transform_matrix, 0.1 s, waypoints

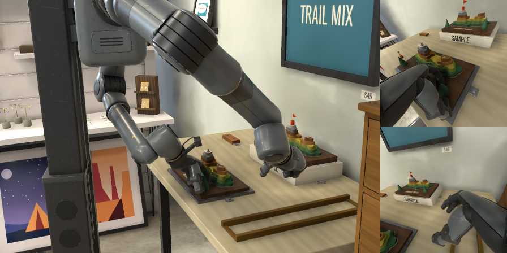R 461 -165 119, -16 65 -74, 97 24 0, 64, tips 17 6 124, 27 87 125, 6 87 125, -13 41 66. L 279 -33 18, 35 -25 -90, -34 -93 13, 18, tips 17 -23 107, 26 -70 109, 6 -43 75, -13 -40 67. Base. Camera 111 -1261 566, 10 96 -27, 99 -11 -3
right matrix: -0.178 0.970 -0.163 0.461 0.718 0.241 0.653 -0.165 0.673 0.000 -0.739 0.119; gripper: 0.064; thumb: 0.017 0.006 0.124; index: 0.027 0.087 0.125; middle: 0.006 0.087 0.125; ring: -0.013 0.041 0.066
left matrix: 0.875 -0.337 0.348 0.279 -0.261 -0.933 -0.248 -0.033 0.409 0.126 -0.904 0.018; gripper: 0.018; thumb: 0.017 -0.023 0.107; index: 0.026 -0.070 0.109; middle: 0.006 -0.043 0.075; ring: -0.013 -0.040 0.067
base: 0.000 0.000 0.000

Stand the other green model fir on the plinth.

right matrix: -0.180 0.970 -0.161 0.461 0.718 0.242 0.653 -0.165 0.673 0.002 -0.740 0.119; index: 0.028 0.086 0.125; middle: 0.006 0.087 0.124
left matrix: 0.875 -0.336 0.349 0.279 -0.261 -0.933 -0.247 -0.033 0.408 0.125 -0.904 0.017; gripper: 0.019; thumb: 0.017 -0.021 0.107; ring: -0.013 -0.040 0.066
